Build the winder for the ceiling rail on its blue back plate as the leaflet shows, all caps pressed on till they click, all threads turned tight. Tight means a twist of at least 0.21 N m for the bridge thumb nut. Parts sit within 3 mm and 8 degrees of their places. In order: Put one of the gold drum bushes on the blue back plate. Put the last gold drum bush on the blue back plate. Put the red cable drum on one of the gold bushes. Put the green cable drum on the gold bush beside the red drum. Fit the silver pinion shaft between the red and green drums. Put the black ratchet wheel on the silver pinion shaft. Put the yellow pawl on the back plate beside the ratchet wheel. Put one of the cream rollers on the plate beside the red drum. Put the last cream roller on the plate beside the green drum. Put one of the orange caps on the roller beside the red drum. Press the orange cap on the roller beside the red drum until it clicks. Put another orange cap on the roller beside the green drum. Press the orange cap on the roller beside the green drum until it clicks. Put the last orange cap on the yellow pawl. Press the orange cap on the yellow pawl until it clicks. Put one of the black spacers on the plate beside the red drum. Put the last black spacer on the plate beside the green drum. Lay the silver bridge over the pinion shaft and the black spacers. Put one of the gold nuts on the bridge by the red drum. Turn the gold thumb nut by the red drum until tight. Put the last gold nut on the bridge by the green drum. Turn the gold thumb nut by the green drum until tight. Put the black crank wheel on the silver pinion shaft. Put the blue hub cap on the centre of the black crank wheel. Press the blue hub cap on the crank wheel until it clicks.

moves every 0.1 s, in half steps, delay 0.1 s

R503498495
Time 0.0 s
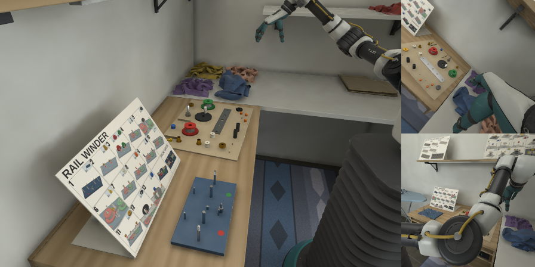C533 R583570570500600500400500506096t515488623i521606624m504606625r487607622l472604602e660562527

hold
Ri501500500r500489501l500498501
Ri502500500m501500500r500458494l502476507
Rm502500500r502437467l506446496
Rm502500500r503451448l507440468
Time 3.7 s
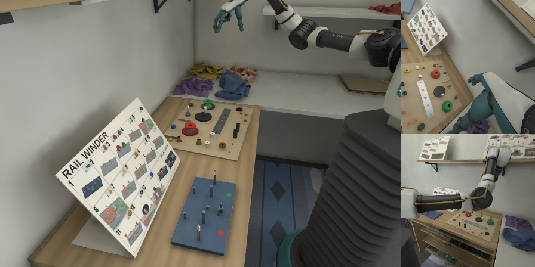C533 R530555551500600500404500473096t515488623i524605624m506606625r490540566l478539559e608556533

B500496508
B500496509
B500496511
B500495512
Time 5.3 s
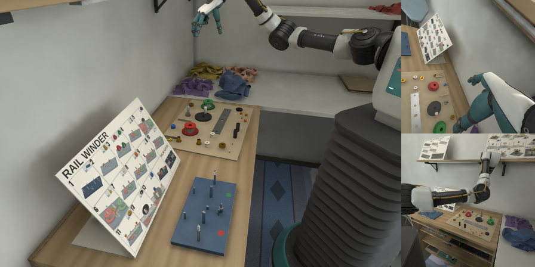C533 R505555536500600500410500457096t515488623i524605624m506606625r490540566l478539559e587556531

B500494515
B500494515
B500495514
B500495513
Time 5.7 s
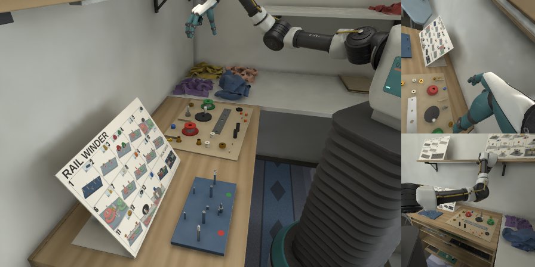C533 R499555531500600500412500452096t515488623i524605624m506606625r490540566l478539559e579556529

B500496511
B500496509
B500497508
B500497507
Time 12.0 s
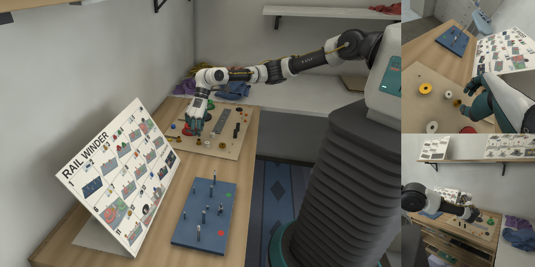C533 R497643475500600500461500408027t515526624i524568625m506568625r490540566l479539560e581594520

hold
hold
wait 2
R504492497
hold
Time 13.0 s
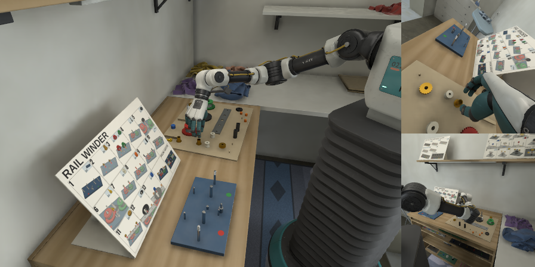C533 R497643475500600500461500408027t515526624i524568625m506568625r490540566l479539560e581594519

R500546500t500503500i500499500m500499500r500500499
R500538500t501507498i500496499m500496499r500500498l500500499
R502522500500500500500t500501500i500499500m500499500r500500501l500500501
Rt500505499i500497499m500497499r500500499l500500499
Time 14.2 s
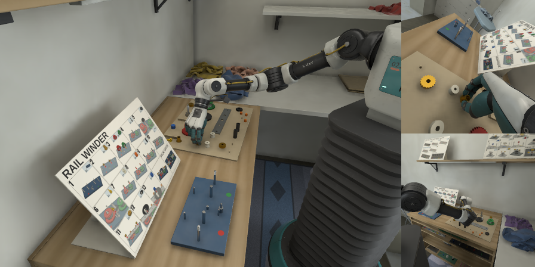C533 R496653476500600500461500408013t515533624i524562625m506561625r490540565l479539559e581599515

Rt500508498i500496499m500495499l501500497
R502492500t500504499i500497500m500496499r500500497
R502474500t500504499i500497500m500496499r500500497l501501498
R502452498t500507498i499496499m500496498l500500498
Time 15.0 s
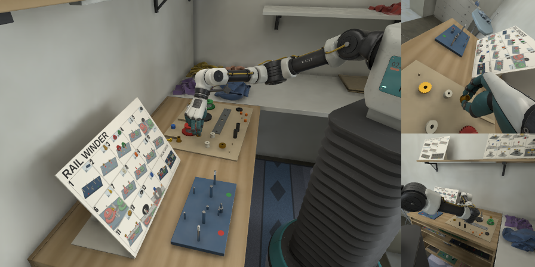C533 R496640476500600500461500408009t515536624i523560625m506559625r490540559l479540553e580592521

R502468498
Ri500496499r499501499l500501499
Rt500509497
Ri499495499r500501499
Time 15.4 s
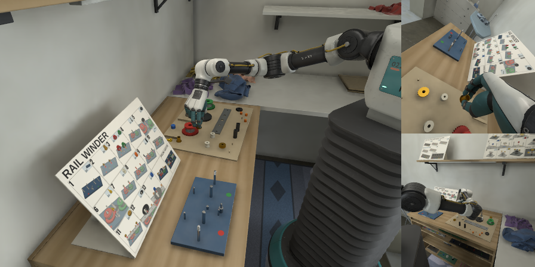C533 R496632476500600500461500408008t516536624i524560625m506559625r490541557l478541552e579587523

R503496495t500510497m499494498r500502499
R502496477
R503496451500498500500i499495498m500494497
R506496420498498500500
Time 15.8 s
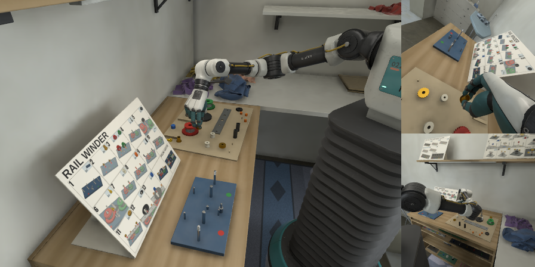C533 R497632474500600500461500408008t516536624i523560625m506559625r490543556l478542551e579589522

R505496397498498500500t501511496
R505496385498496500500
R505496385
R505496383498498500500
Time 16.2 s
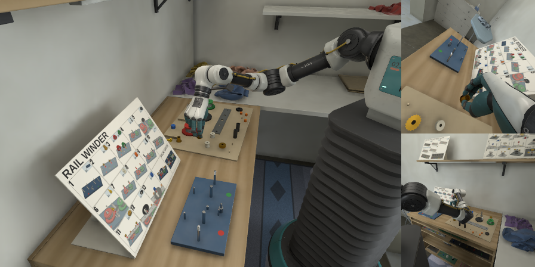C533 R497632452501600498463499407008t516537624i523560625m506559625r490543556l478542551e575605500

R507496383498498500500
R507496385500496502500
R506496387500496502500
R505496385498498500500
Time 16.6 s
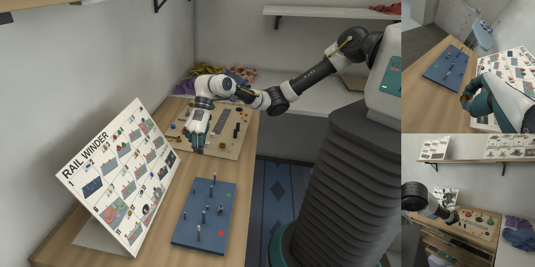C533 R498632430501600498465498407008t516537624i523560625m506559625r490543556l478542551e574611480

R508496387498498500500
R507496385
R507496385498496502500
R507496385
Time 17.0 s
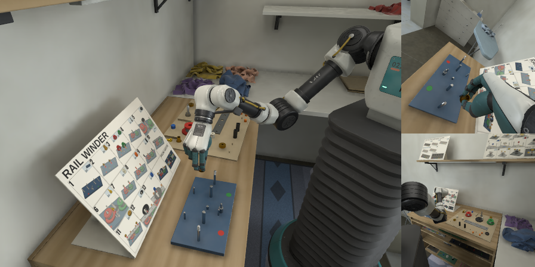C533 R499632403501600496466497406008t516537624i523560625m506559625r490543556l478542551e575611450

R506496387498498500500
R506498389498498500500
R505504397498498502500
R505518430498498502500
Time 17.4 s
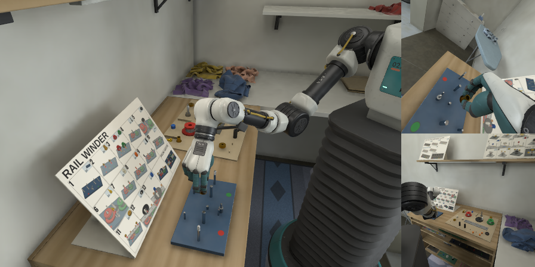C533 R500633379501600495469496405007t516537623i523559625m506559625r490543556l478542551e576603433

R505526462t499510496i499495498
R504518489
R502504498
R502498500498500500500
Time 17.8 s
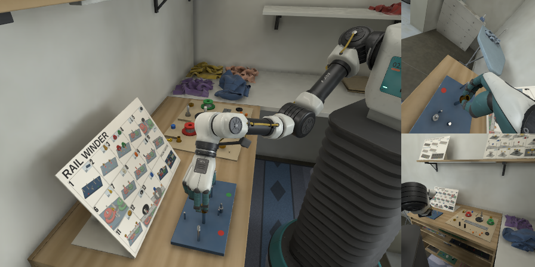C533 R500637372500600495469495405007t516537623i523559624m506559625r490543556l478542551e576602430

R502496500498500500500
hold
hold
R504504499500500502500
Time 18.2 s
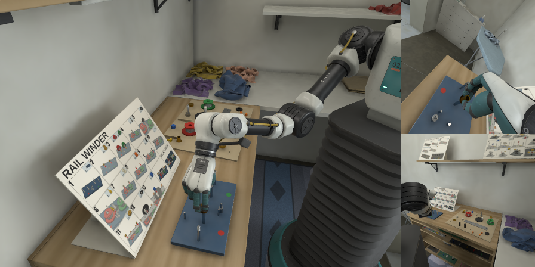C533 R500637372500600494469494405007t516536623i523559624m506559625r490543556l478542551e576602430

R504508499501500506500
R504510497503500506500
R502508498503500506500
R502504500
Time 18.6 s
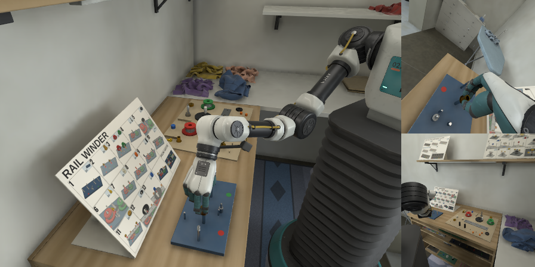C533 R500640372497600495470495405007t516536623i523559624m506559625r490543556l478542551e578603430

hold
hold
R502510500
R502524500
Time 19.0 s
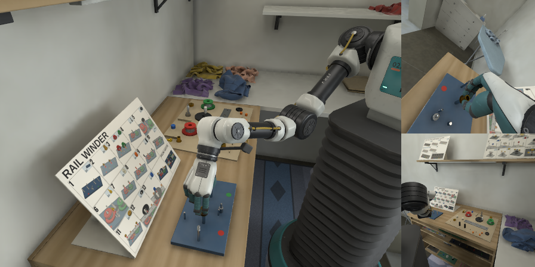C533 R500641372496600495470495405007t516536623i523559624m506559625r490543556l478542551e578604430

R504534499
R502534500
R502532500
R502524500
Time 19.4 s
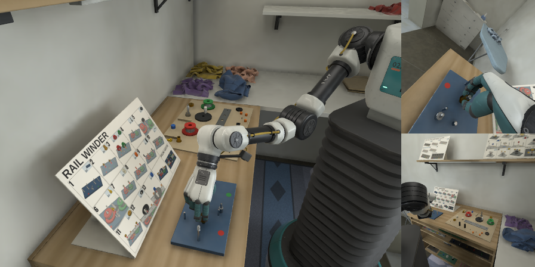C533 R500648372497600496470495405007t516536623i523559624m506559625r490543556l478542551e578604431

R502512500
hold
R502498500
hold
Rt499508498i500497499m500495498
Rt500503500i500499500m500498500
Rt500499500i500501500m500501500
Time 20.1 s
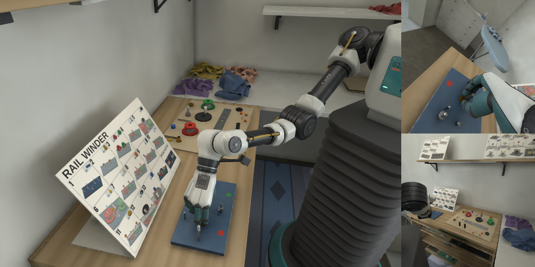C533 R500651372496600495470495405009t516536624i524559624m507559625r490543556l478542551e578604431

Rt500497500i500503500m500503500
Ri500503500m500504500
hold
Rt500498500m500502500r500499501l500499501
Rt500497500i500501500m500502500r500500503l500499504
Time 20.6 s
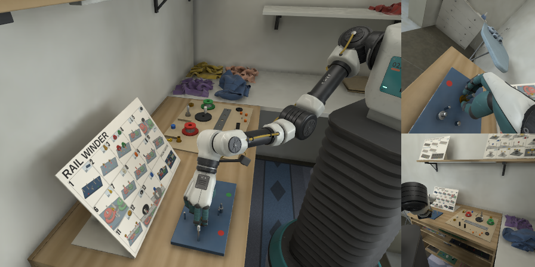C533 R500651372496600496470495405015t516533624i524562624m507563625r490543556l478542551e578604431

Rt499497500i500502500r500499504l500499503
Rt499497501i500502501r500496505l501499505
R502492500r500498506l501499504
R502478500502500500500l501499504
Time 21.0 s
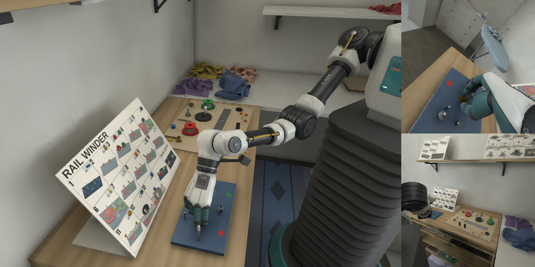C533 R500651372496600496470495405020t515530624i524564625m507565625r490541560l478540555e578604431

R502460500504500497500r500501503l500500502
R504438497504500497500r500500502l500500501
R504424497504500497500t500497500i500503500m500503500
R504432497504500497500
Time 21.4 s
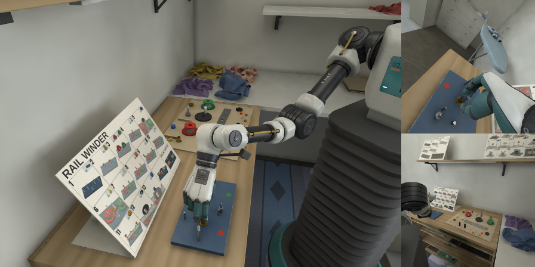C533 R500644372498600497469497405021t515528625i524565625m507565625r490541565l478539559e577603430

R502452500504500497500
R502472500
hold
hold
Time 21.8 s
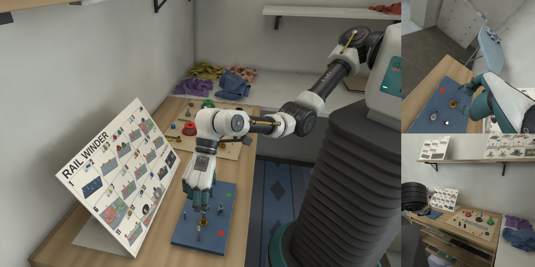C533 R500634372499600499469499405027t515526625i524568625m507568625r490540566l478539559e576600428

hold
R498496521500504500500
R492496544502506500500
R485498574500510500500
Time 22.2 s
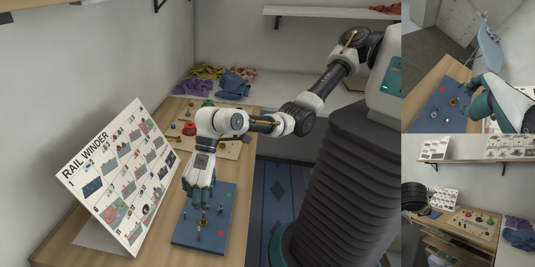C533 R499633374499600500468499405027t515526625i524568625m507568625r490540566l478539559e576600429

R481498593500512500500
R479498606500514500500
R479496608500516500500
R479496606500516500500
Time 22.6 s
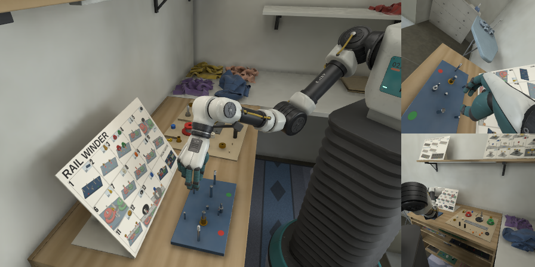C533 R494634397499600499458499409027t515526625i524568625m507568625r490540566l478539559e574608445

R479496606502514500500
R479496606502514500500
R477496608500514500500
R477496606500516500500
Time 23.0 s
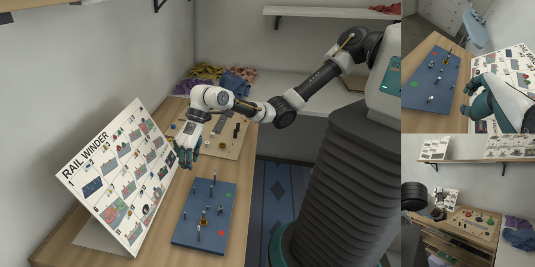C533 R489633417499600500450500414027t515526625i524568625m507568625r490540566l478539559e572610459

R477496608500516500500
R479496606500514498500
R479496606500514500500
R479496606500516500500
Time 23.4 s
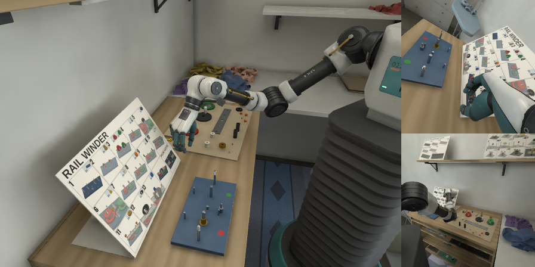C533 R483633442500600500439500420027t515526625i524568625m507568625r490540566l478539559e570607482

R479496606500516500500
R477494606500514500500
R478496604500514500500
R480500601502514500500
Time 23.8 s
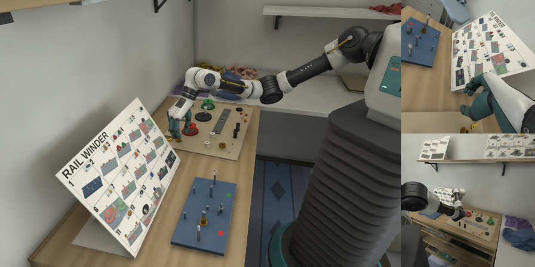C533 R478633465500600500431500428027t515526625i524568625m507568625r490540566l478539559e570601497

R481508595502514500500
R486530570500510502500
R493552542500506502500
R499556516
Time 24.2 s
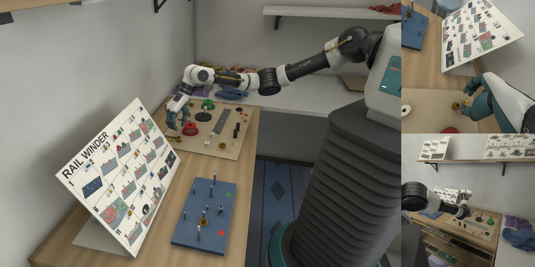C533 R475638479500600500426500433027t515526625i524568625m507568625r490540566l478539559e570597503

R503544504
R504522499
R504504499
hold
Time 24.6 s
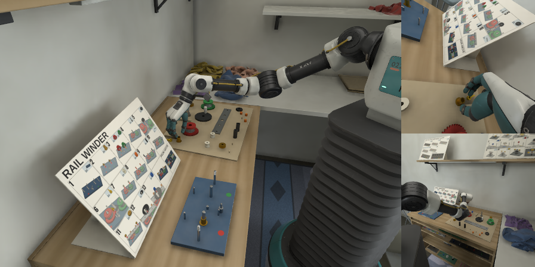C533 R474646481500600500426500433027t515526625i524568625m507568625r490540566l478539559e571599501

hold
R502510500t501505499i500498500m500499500
R502522498t501510498i499496499m500497499r500500499l501500499
R502528498t500504500i500499500m500499500r500499500l501500500
R502522498t500506499i499497499m500497499r500500499l500500499
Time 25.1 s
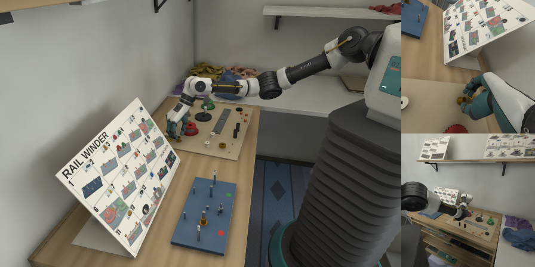C533 R474650481500600500426500433018t516532624i523565625m507566625r490540565l479539559e571600500

R504512499t500497501i500500501m500499501r500500501l500500501
hold
hold
Rt500504500i500494500m500495500
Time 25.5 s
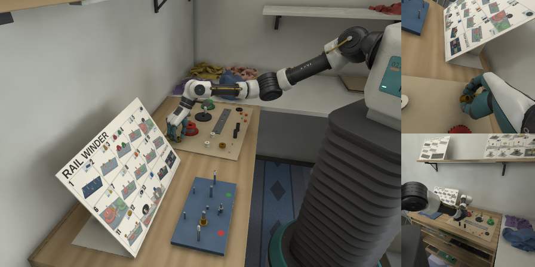C533 R474653480500600500426500433020t515530624i523565626m507565626r490540566l479539560e571601498

Ri500493500m500494500
Rt500505500i500493500m500494500
Rt500504500i500493499m500494499
Rt500503499i500497499m500498499
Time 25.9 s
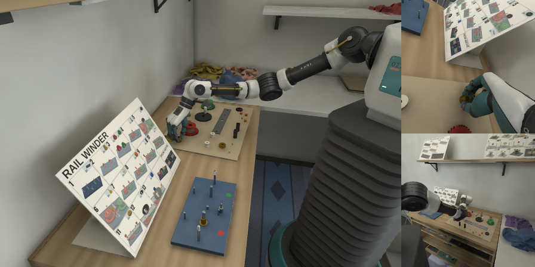C533 R474653480500600500426500433010t515534625i524558626m507559626r490540566l479539560e571601498

Rt500509497i499496498m499497498r500500498l500500498
Rt501515494i498494497m499495497r500500497
Ri498493497r500500497l501500497
R502492500i499491497m500493497r500500497
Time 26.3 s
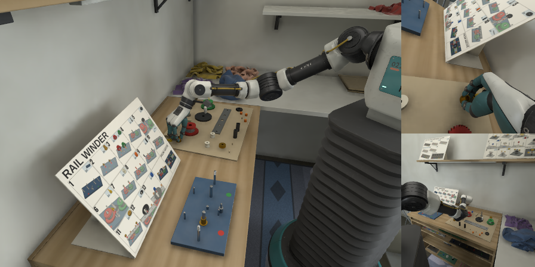C533 R474653481500600500426500433007t515536624i524558626m506559625r490540564l479539557e571601498

R502474500r500500497l501501498
R502452500i498491497r500500497l500500498
R504426499t502513496m500494498r500500497l500500498
R504410499
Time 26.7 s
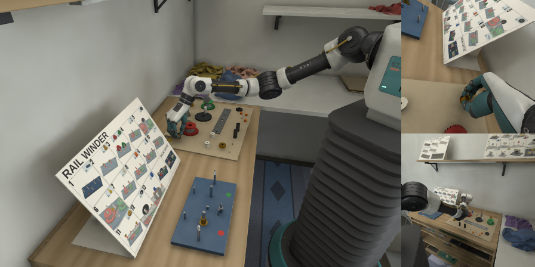C533 R474645481500600500426500433007t515536624i524558626m506558625r490540560l479540555e571599501

R504418499r500501497l500501498
R504440499
R504468499
Rr499501499l500501498
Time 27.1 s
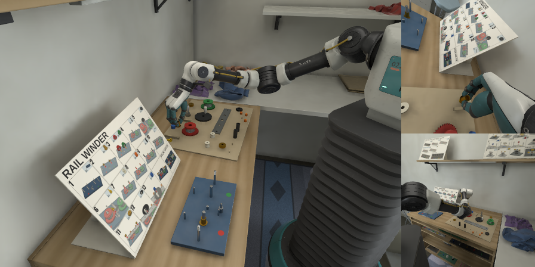C533 R474632481500600500426500433007t515536624i524558626m506558625r490541558l479541553e570595505

R502496500
hold
R503494495r500501499
R512494477
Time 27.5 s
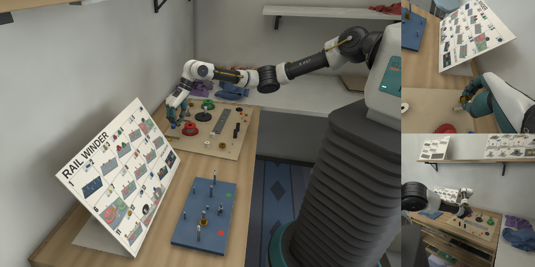C533 R474632480500600500426500433007t515536624i524558626m506558625r490542557l478541551e570595504

R520496456498500502500
R531498427
R538496408
R542496397498500500500
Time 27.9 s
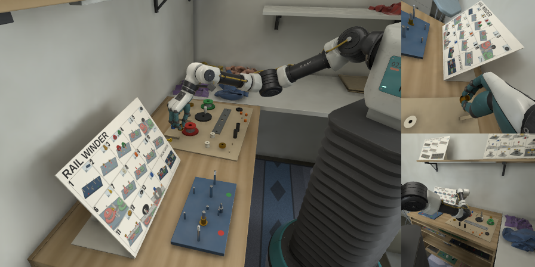C533 R479632467499600500426499433007t515536624i524558626m506558625r490542556l478541551e573601502

R544496394
R543496392498500502500
R544496394
R544496394
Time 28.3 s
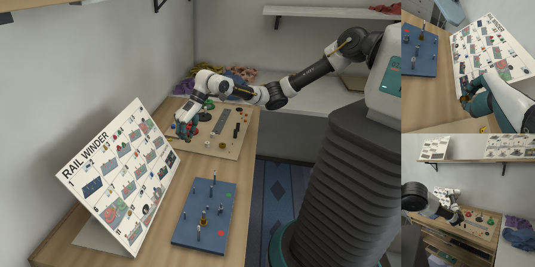C533 R488632445498600499426497433007t515536624i524558626m506558625r490542556l478541551e577611489

R544494394498500500500
R542496395
R542496395498500502500
R542496395
